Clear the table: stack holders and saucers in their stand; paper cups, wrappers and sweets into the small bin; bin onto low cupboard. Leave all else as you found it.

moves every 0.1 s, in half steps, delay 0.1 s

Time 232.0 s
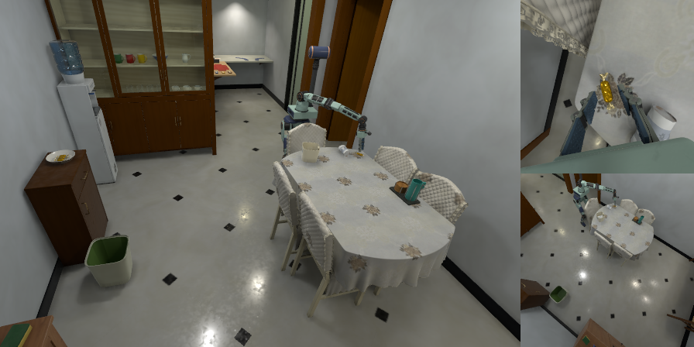C533 R756799837516598487437500423049e676717900

R502528508
R502538508
R503538505500502500497
R502534504
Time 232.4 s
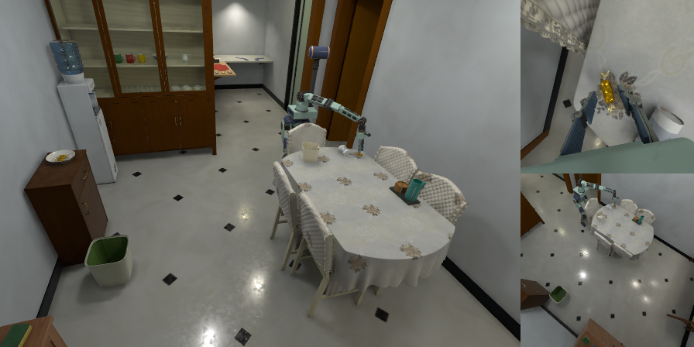C533 R756804838516598487437500423049e676719900

R500526500500500500492
R500522500
R500516500
R500508500
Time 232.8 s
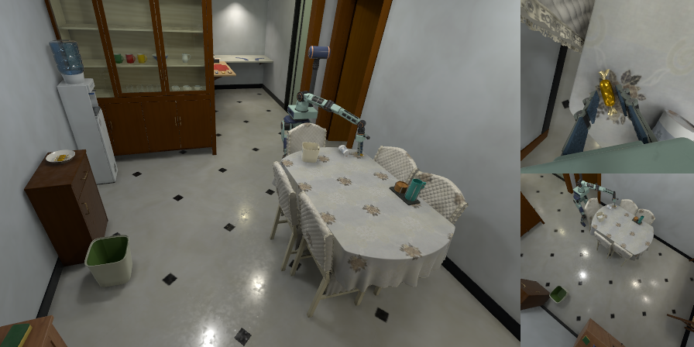C533 R756811839516598487436500423040e677723900

hold
hold
R499502498
R499500498500500500482
hold
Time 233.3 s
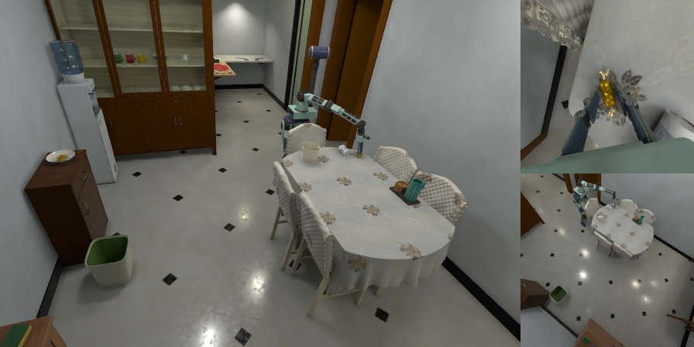C533 R756811838516598487436500423040e677723900

R500500500
hold
hold
hold
R500474500
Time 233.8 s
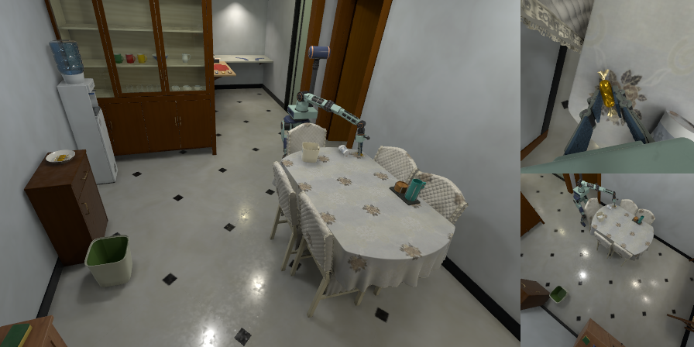C533 R756811838516598487436500423024e677723900

R500444500
R500418500
R498410501
R488408497500498500500e480448494
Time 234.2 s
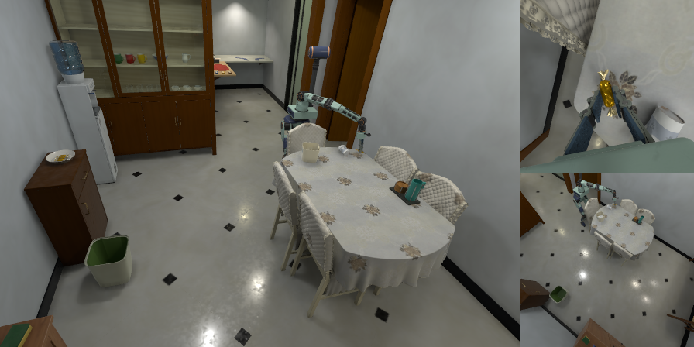C533 R756801838516598486436500423024e676716900

R472412491500496500500e465446487
R442430480501492502500e442446479
R415448473503488501500e419444472
R394472467502486499500
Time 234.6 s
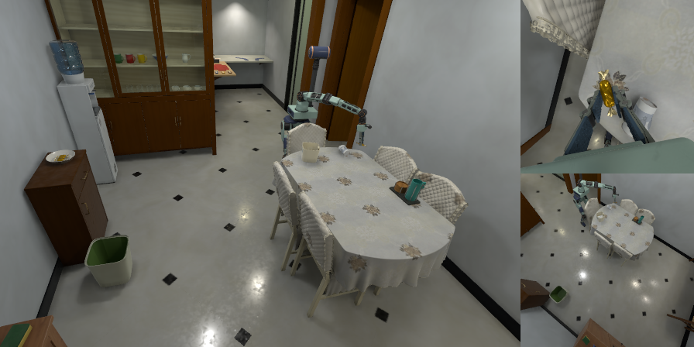C533 R749782836516598486439499421024e668703897

R384486463502484499500
R384492463502482499500
R384494463500482500500
R382492464501484502500e409486489
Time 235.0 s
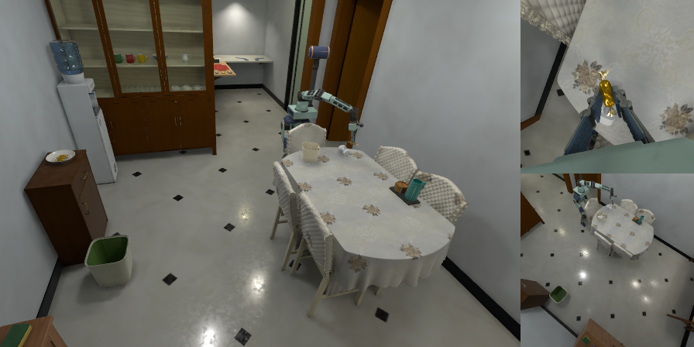C533 R725778828518598489449500414024e646694891

R383492466501484502500e414496491
R381494462501484502500
R381492462500484500500
R384492463500484500500
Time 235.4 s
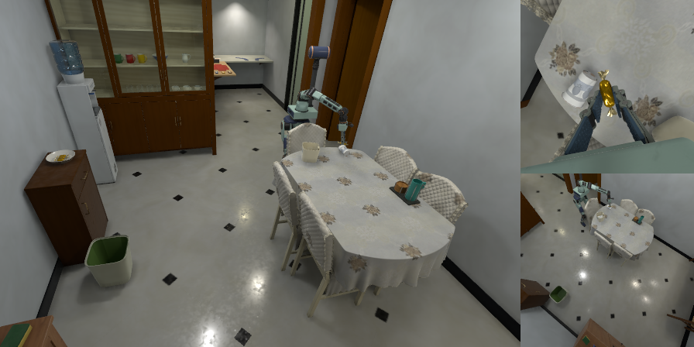C533 R699777820519598491460499408024e627691889

R382494464500484500500
R382494464501484502500e440518499
R379494463501484502500
R381494462500484500500
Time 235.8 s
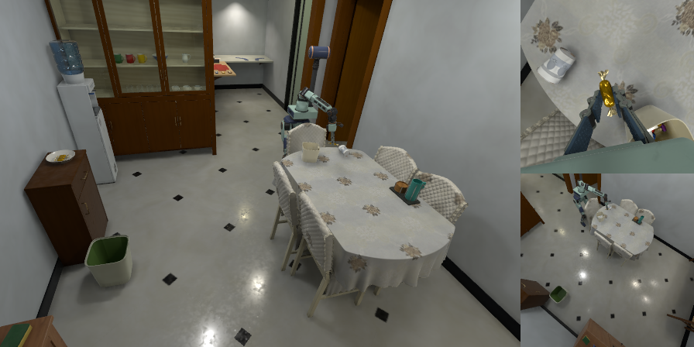C533 R674775812520598493471499404024e612693889

R384494463500484500500
R382494464501484502500
R385494465501484502500
R395494469500486500500
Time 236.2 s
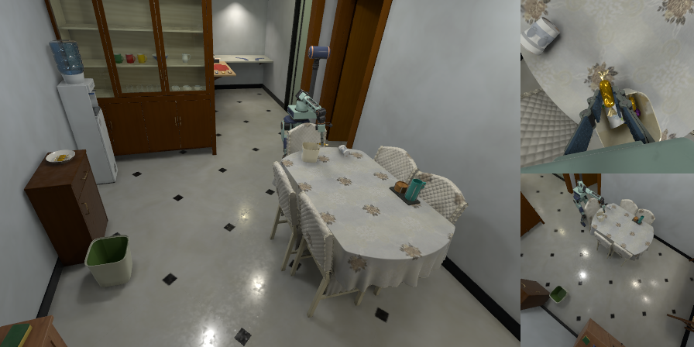C533 R648774804521598497484500401024e604698888

R413496474498488501500
R441498481499492503500
R466500489501496502500
R481500493
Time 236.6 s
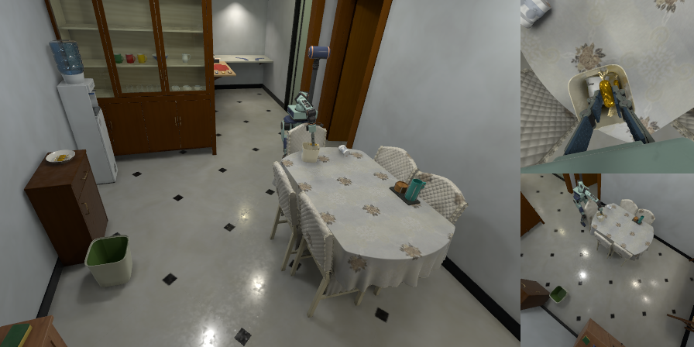C533 R629772798521598498493500400024e604705886

R491500495499498503500
hold
hold
hold
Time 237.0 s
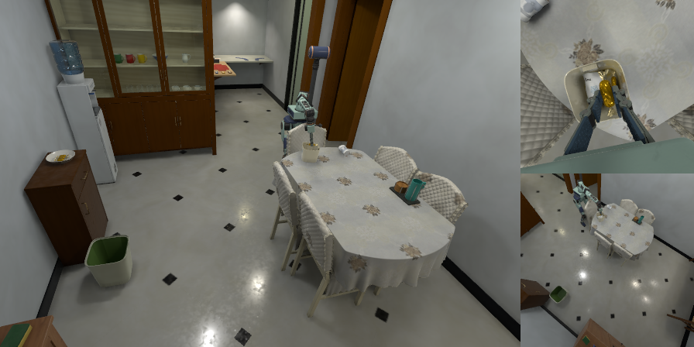C533 R627772797521598499494500400024e606707885

R500500500500520500500
R501502502500540500500e453472517
R502502504500554500500
R503502503499564498500
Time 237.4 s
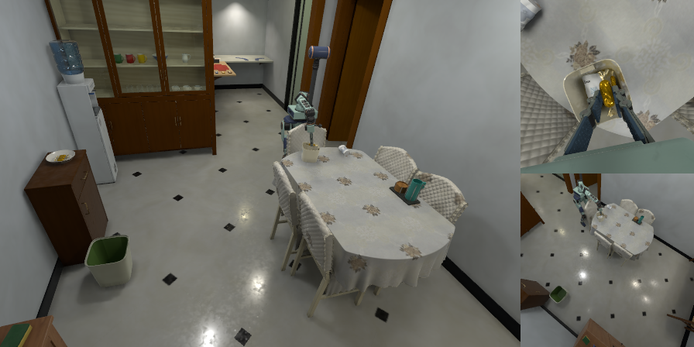C533 R627773797520598496480500402024e602704887

R504504505499568498500
R503504505500570500500
R502504504502568499500
R502504504502568499500
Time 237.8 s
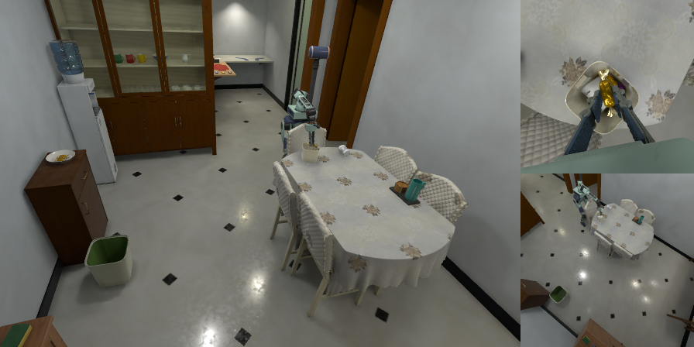C533 R627774798515598486435499424024e595694892

R503506505500568500500e508468512
R504506505500568500500
R502508504500568500500
R503516505500566500500
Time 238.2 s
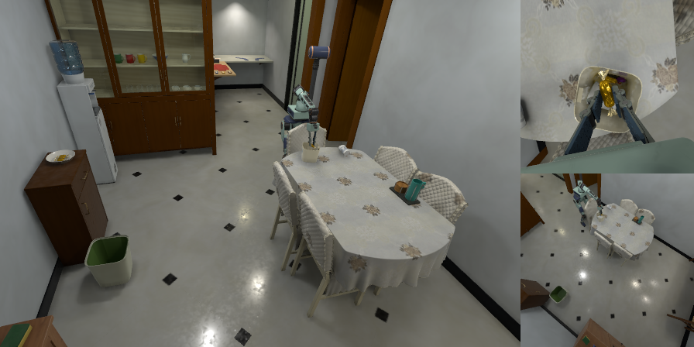C533 R628775799506598480406500466024e598688894

R502534504500550500500
R501554502500532500500
R500558500
R501550502499504498516
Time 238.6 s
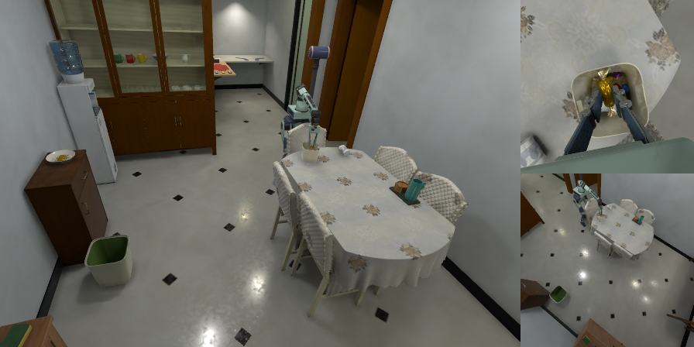C533 R628782800499598479400500504024e603686893

R499526503
R498508501500500500500
hold
hold
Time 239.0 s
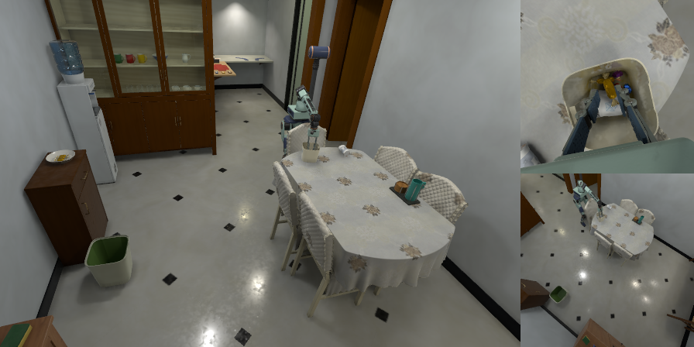C533 R628789800499598479400500506040e603689892

hold
R500464500e494488507
R505428502500500500506e496472515
R531418514502496499500
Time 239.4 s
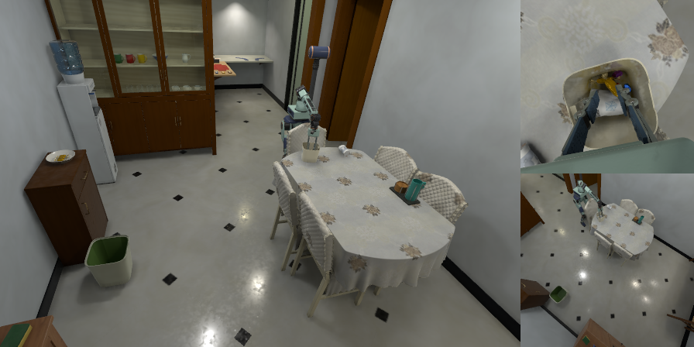C533 R628787800499598479400500506040e603688893

R565434527504494500515
R595468540507490501500
R615496548509488500512
R621512552509488500500e548496493
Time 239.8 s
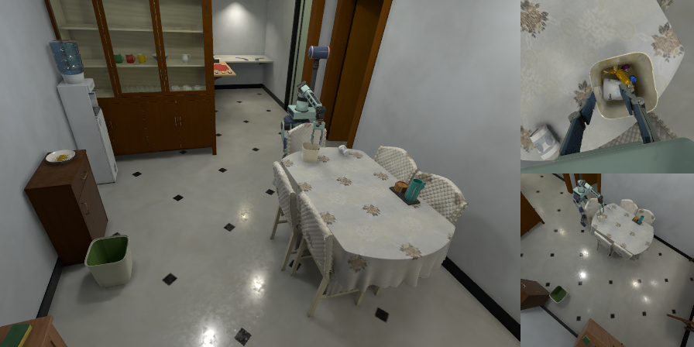C533 R640773806500598482400500501055e608680896

R621512552509488500513e549502491
R619512553509488500500e553506491
R624512553509488500513
R624512553509488500500
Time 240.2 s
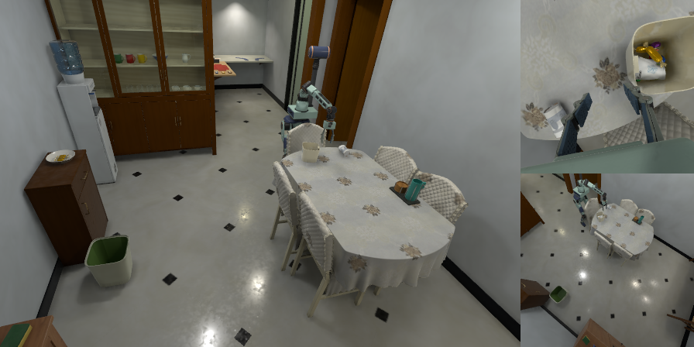C533 R667775817500599488400500492074e619680894

R620512550508488498513
R619512553509488500500
R621512552509488500512e573530495
R618512551507488501500e573536497
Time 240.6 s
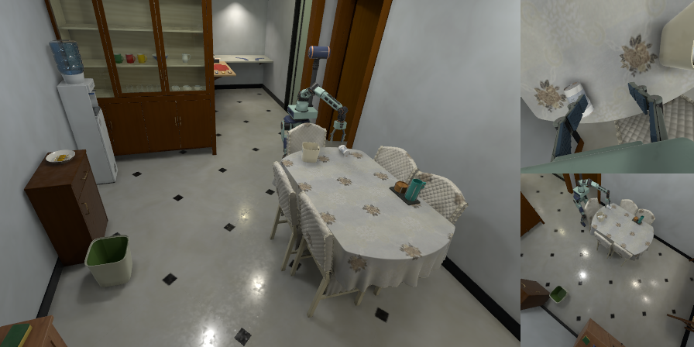C533 R693778829501600494401500483093e635683893

R605516546507490501506
R578524535504492500500
R544532519502496499500
R519528507
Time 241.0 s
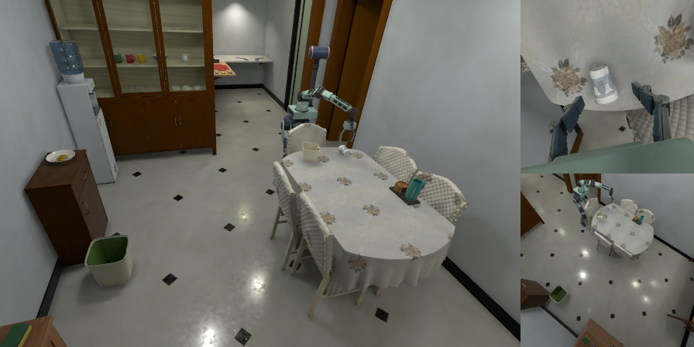C533 R715781839499600500403499476104e650691894

R505520502
R500510500
hold
hold
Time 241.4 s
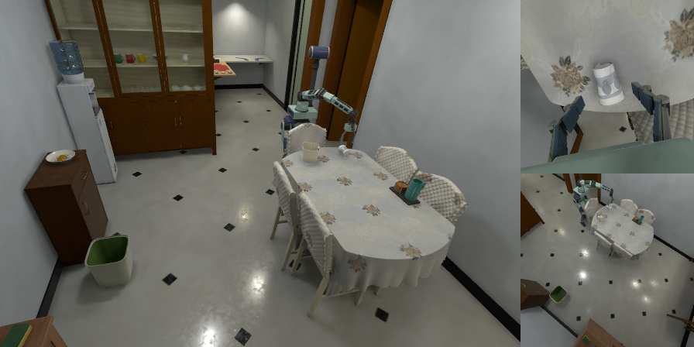C533 R718786840500600500403500475104e652693893

R500500500
hold
hold
R500518500
R500536500
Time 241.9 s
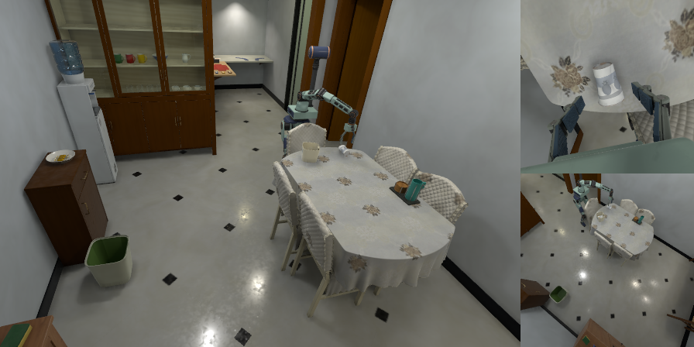C533 R718786840500600500403500475104e652693893

R500550500
R501556497
R501560497502498499500
R499560498
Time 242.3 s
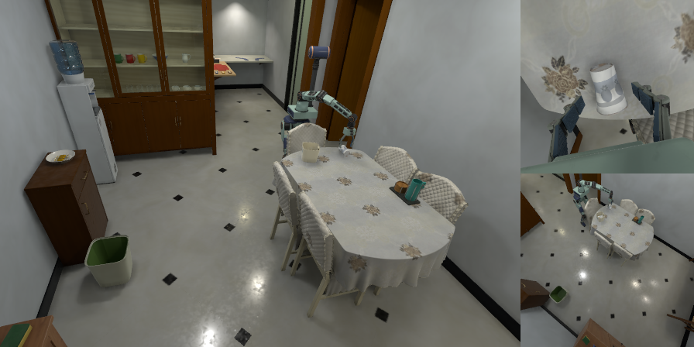C533 R718798840500600500403500475104e653698892

R500550500500500500500e502532490
R500538500498500501460
R499522498
R500510500500500500500
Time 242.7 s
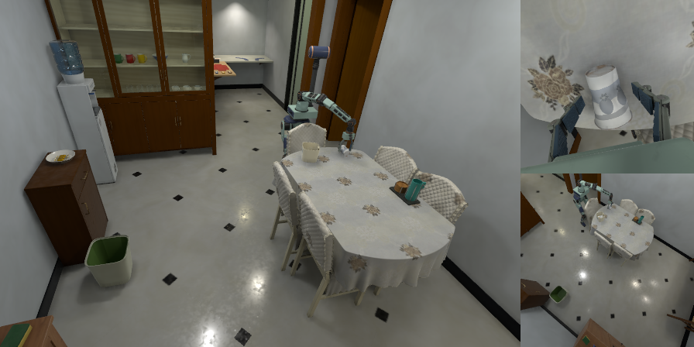C533 R718808840500600500403500475103e654705890

hold
R500500500
hold
hold
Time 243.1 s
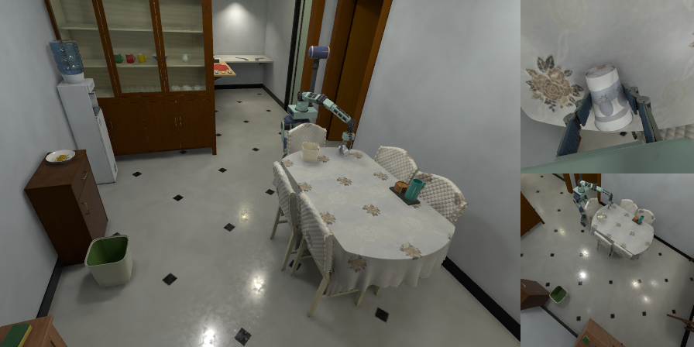C533 R718808839500600501403500475068e655706890

hold
R500500500500500500497
hold
hold
R497474499
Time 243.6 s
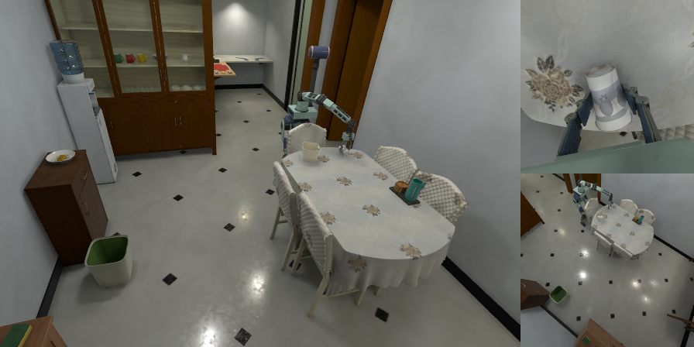C533 R718808839500600501403500475065e655706890

R495446498500498500500
R483424492500494500500
R466420485500488500500
R440426475500476500500
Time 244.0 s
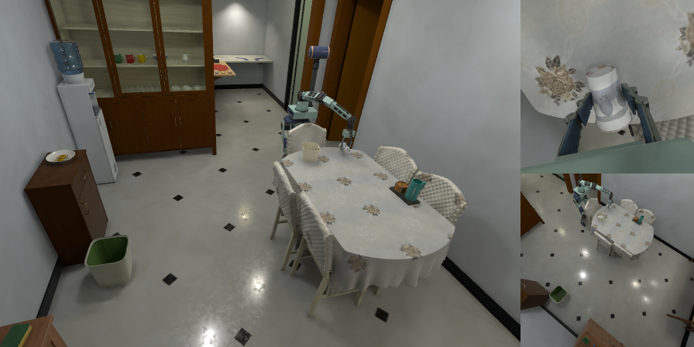C533 R716798839500600500404500473065e652700891

R417436464500466500500e433468494
R400448456502462499500
R395456454502460499500
R393460455500458500500
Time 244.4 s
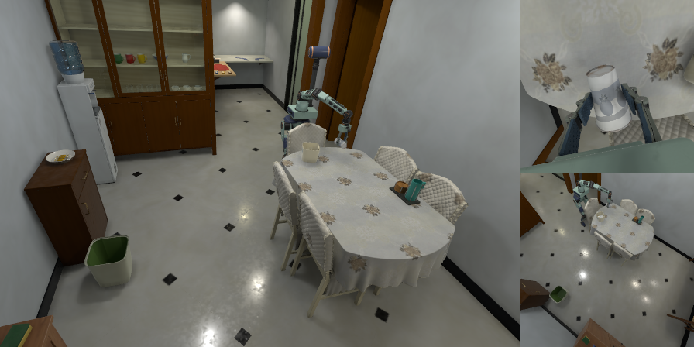C533 R700784831500600500412500452064e639692890

R393460455500458500500
R392460453501458502500e442502498
R395462454501458502500
R395462454500458500500
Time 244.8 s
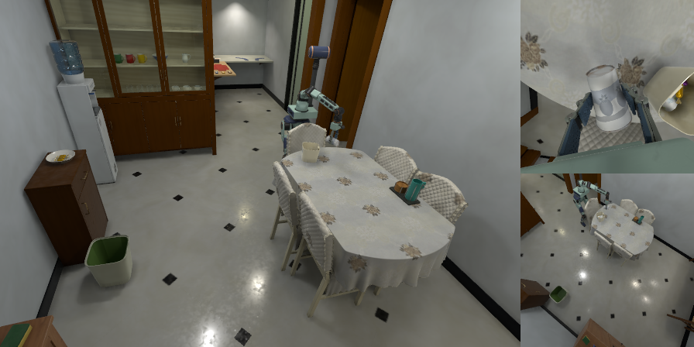C533 R676775821500600500432501426064e624689890

R392460453498458501500
R393462455498458501500
R392462453500458500500
R391464451500458500500
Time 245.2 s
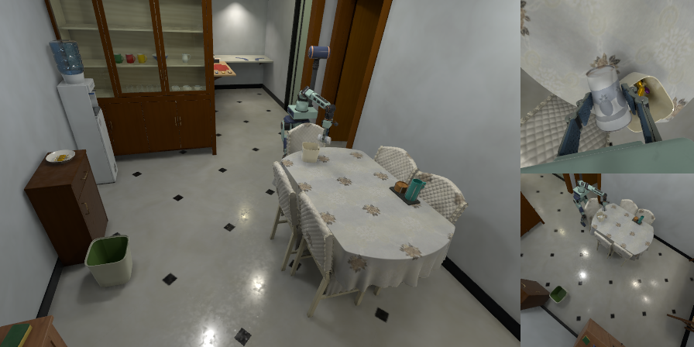C533 R650765809501600500463500407064e614692889

R396474456499458503500
R415504464499466503500
R438532471499476503500
R465542481499486503500
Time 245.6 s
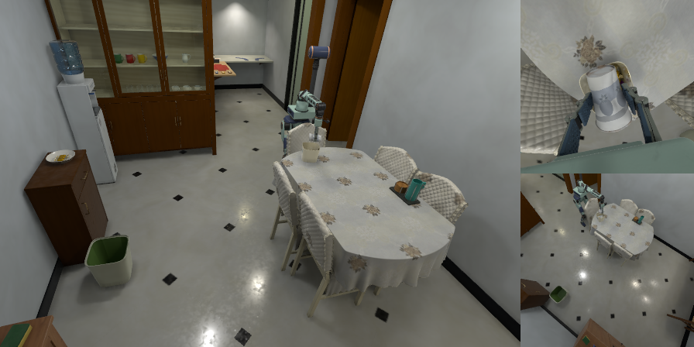C533 R631761801501600501487501401064e614698887

R488534492499494503500
R497518499
R500508500
hold
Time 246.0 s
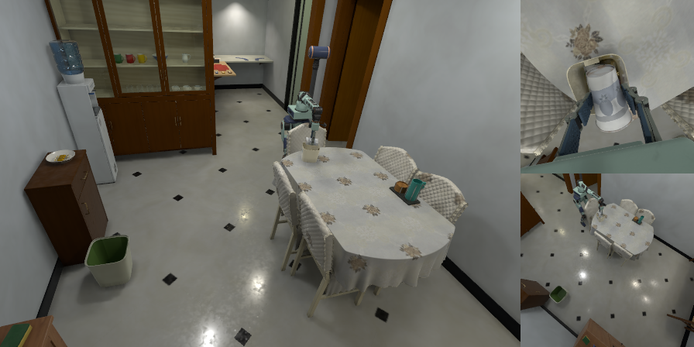C533 R627769799500600501494501400064e614703885

hold
hold
R500520500
R500542500
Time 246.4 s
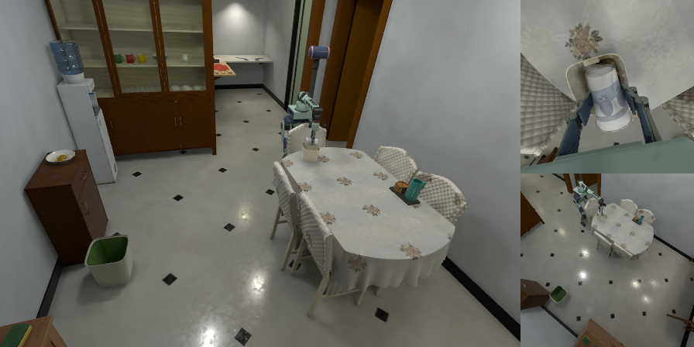C533 R627769799500600500494500400064e614703885

R500560500499500498500e476520496
R502566499
R502558499
R503544501500502500509
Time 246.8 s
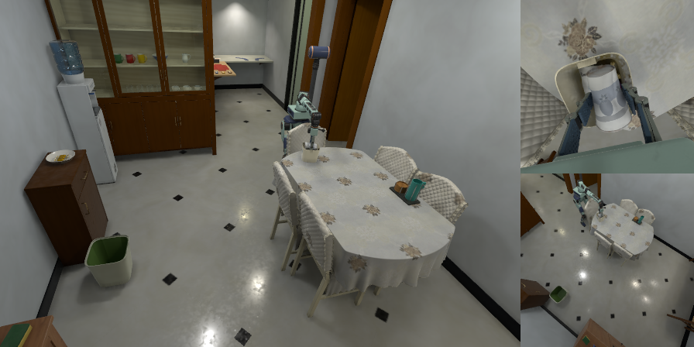C533 R627782799500600500494500400064e610707885

R502524504
R500508509500500500517
R500500509
R499498507
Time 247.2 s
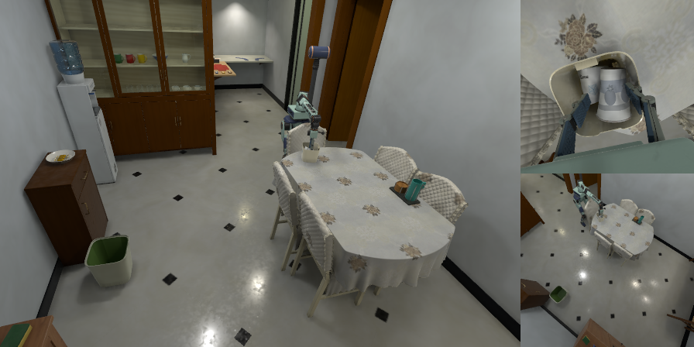C533 R627787800500600500493500400083e608708885

R500500504
R501500502
hold
hold
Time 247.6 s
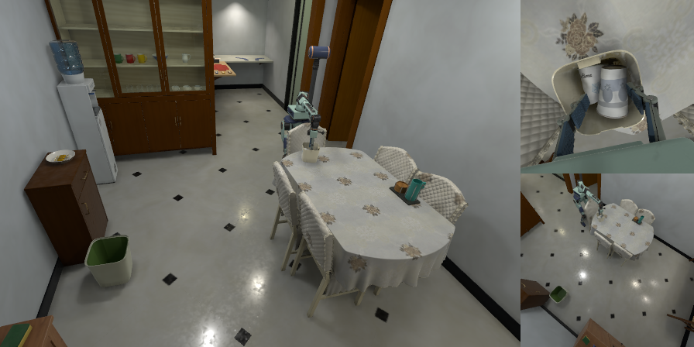C533 R627787801500600500493500400084e607706886

R500472500
R501440502499500498490
R502418514497500493500
R503420530496500482470e435440537
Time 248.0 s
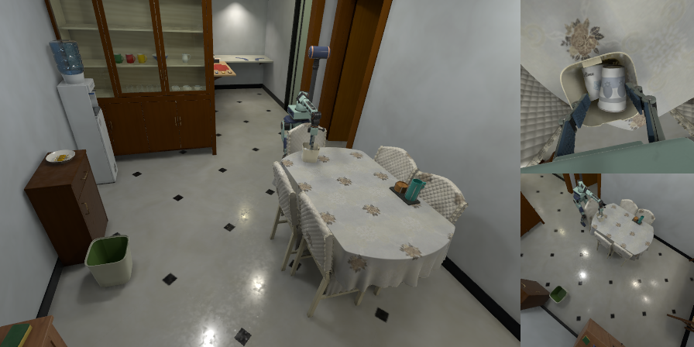C533 R627778801501600499493500400076e607703886

R501446550492500468500
R503478569491500458467
R505492573491500458500
R505494559492502464487
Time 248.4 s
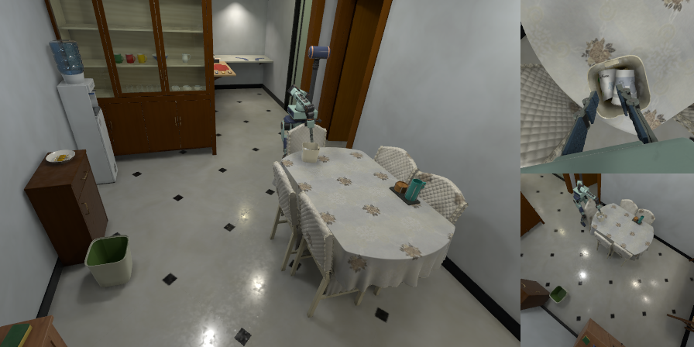C533 R628769813525597494492495400036e586690898

R506496541496502473500
R504498527499500483500
R502502514499498489500
hold
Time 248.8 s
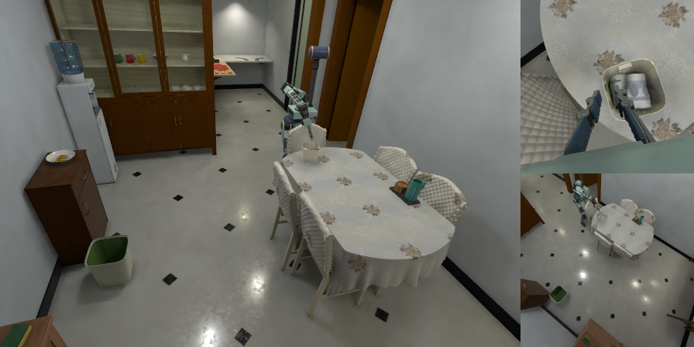C533 R629768822540591490491493401029e570689909

hold
R500500500
hold
hold
R500516500
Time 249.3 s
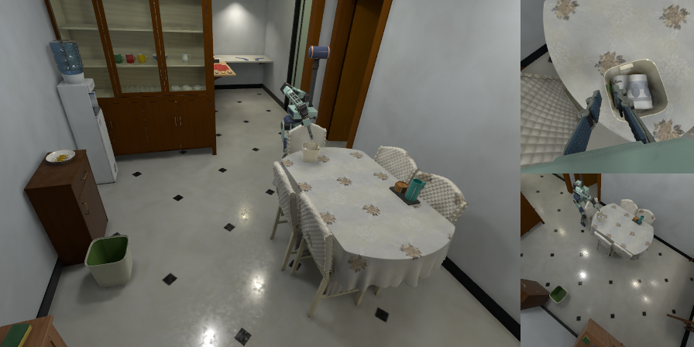C533 R629768822542590490491493401029e569689909

R502536499500502500500e493522494
R502552499
R499560498
R499564498
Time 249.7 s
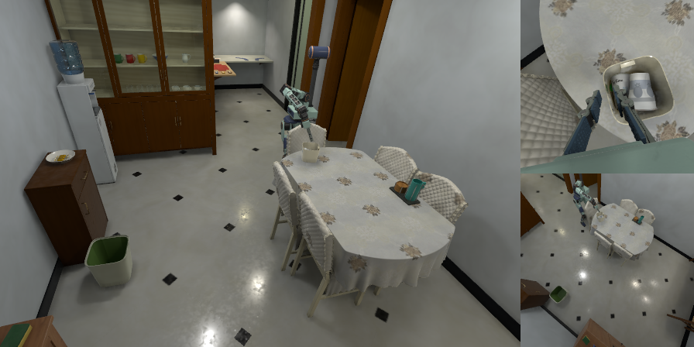C533 R629775822542590490490494401029e568693908

R502562499
R500552500500502500500
R500538500500502500471
R500524500
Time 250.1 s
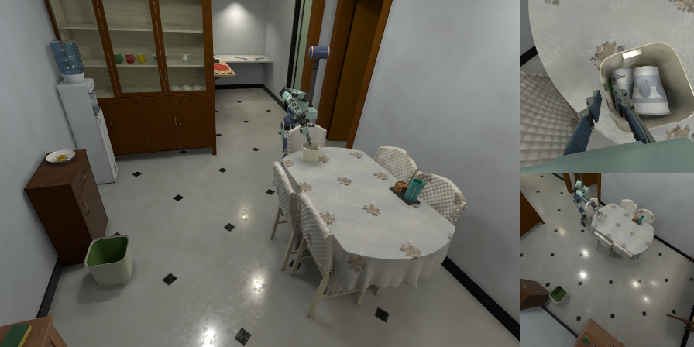C533 R629788821542590490490494401029e568699906

hold
R500500500
hold
hold
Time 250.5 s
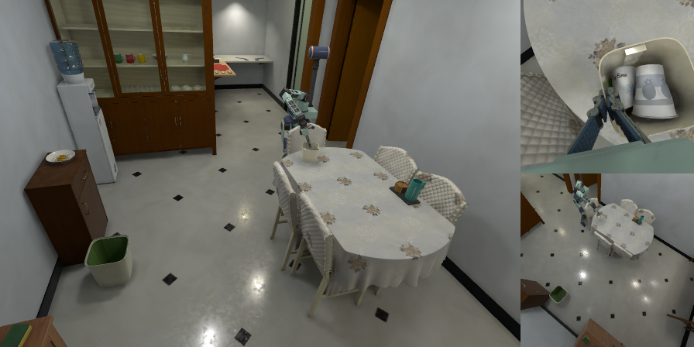C533 R629791822542590490490494401003e568701905

R501474502500502500500
R504446505500506500500
R512424512500518500500e499442527
R523416520500528500500e502424539
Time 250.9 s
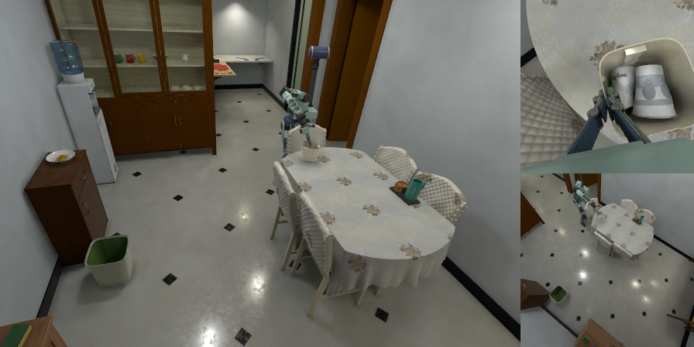C533 R629786822541590489487494401003e568697907

R528416527498534501500
R529424529500538500500
R530432530499540498500
R531438530499540498500
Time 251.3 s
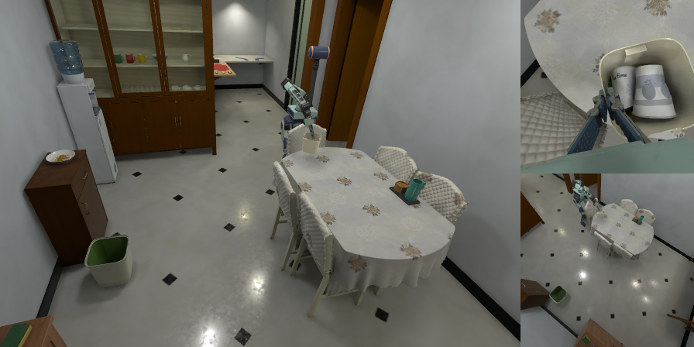C533 R635769827536591479462494408003e571678916

R532440531500540500500
R531440530502538499500
R530438530500540500500
R530438530500540500500
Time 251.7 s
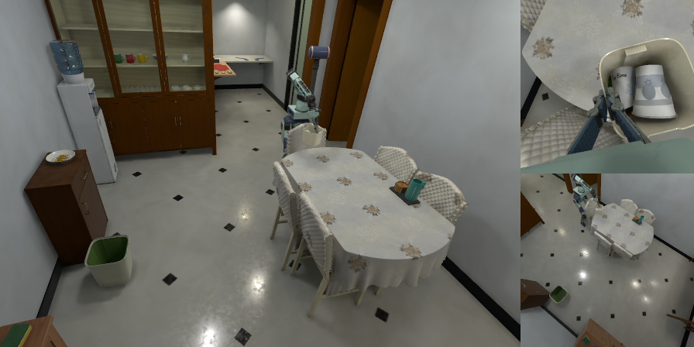C533 R641755834529590469436494423003e582659927

R532438531500540500500e574438556
R530440530500540500500e574448556
R530438530500540500500
R530440532500538500500
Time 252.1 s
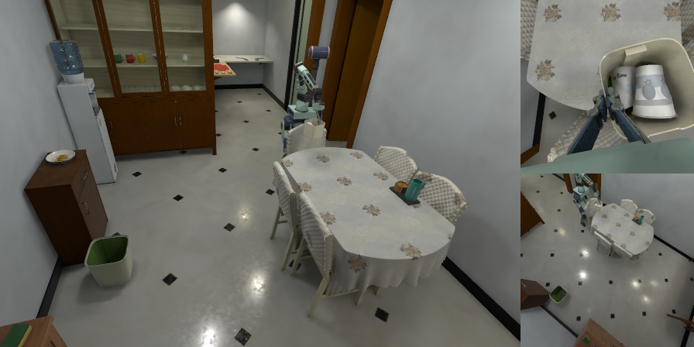C533 R647742841518590461415494447003e598644940

R525448526501534502500
R523456520500530500500
R516468515500522500500
R507480510499512503500
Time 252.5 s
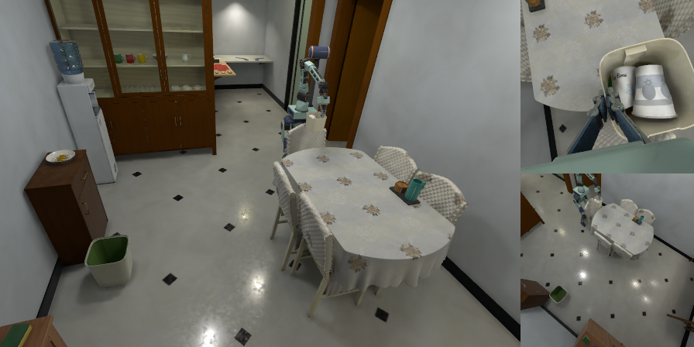C533 R653730847507591458404494472003e613638951

R504490505499506503500
R501496502
R500498500500500500500
hold
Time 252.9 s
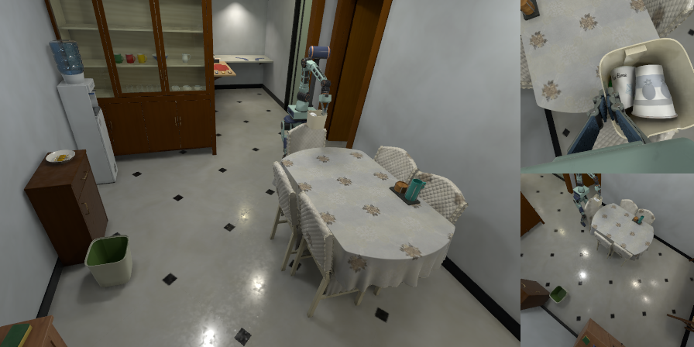C533 R655728848503590458403493478003e616637953

hold
B499498497
B495494489
B489488478
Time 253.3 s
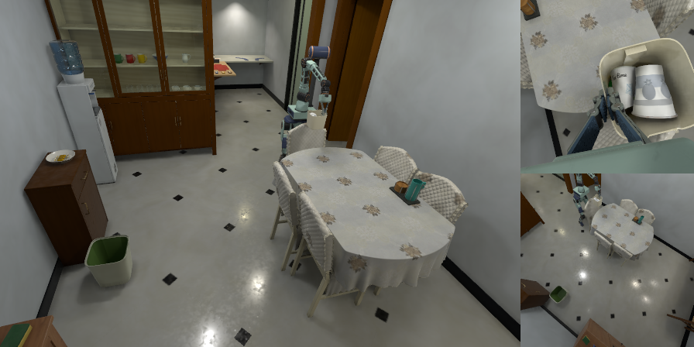C533 R654728848504590458403494478003e615637953

B484482466
B479477456
B475473448
B472470441
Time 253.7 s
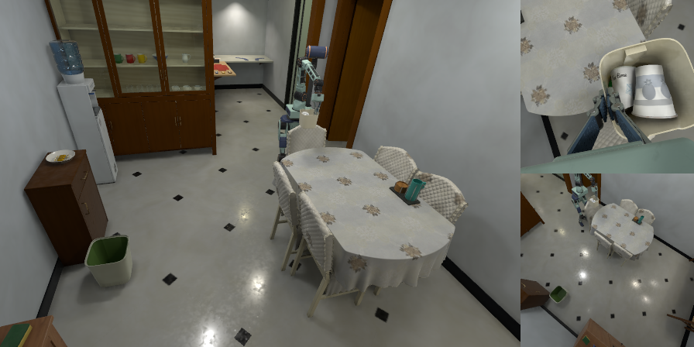C533 R633728850500591458401494487003e604637958

B470468437
B469468436
B468468435
B470469438
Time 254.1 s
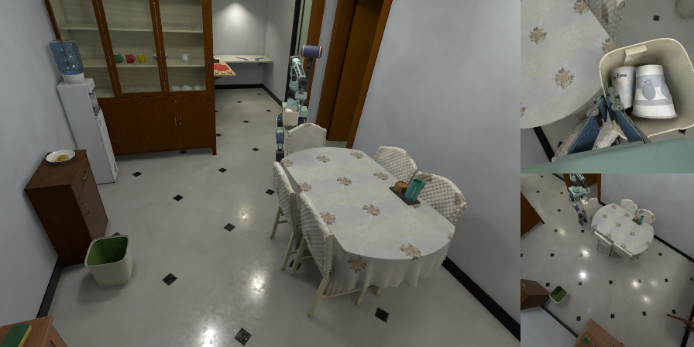C533 R592728860492591458400494506003e584637971

B473471443
B477475451
B481480459
B486484469
